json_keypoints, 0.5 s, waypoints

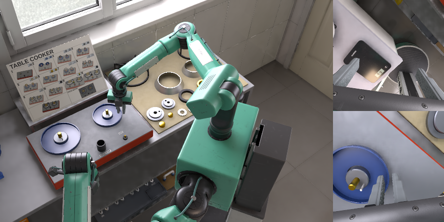R 564 -247 119, 1 0 -100, -97 -26 -1, 16. L 406 311 322, 0 0 -100, 0 -100 0, 110. Base. Camera -18 764 1428, 22 -63 -75, -93 -36 3
{"right": {"points": [563.8, -247.0, 238.6, 581.6, -242.2, 118.7, 547.2, -251.4, 118.5]}, "left": {"points": [406.7, 310.6, 441.7, 406.4, 245.7, 321.7, 406.4, 375.7, 321.8]}, "base": [0.0, 0.0, 0.000]}

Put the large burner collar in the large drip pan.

{"right": {"points": [514.2, -310.9, 270.9, 577.2, -294.4, 151.5, 453.2, -326.8, 150.4]}, "left": {"points": [405.9, 309.9, 442.1, 406.1, 245.9, 321.6, 406.3, 375.9, 322.6]}}
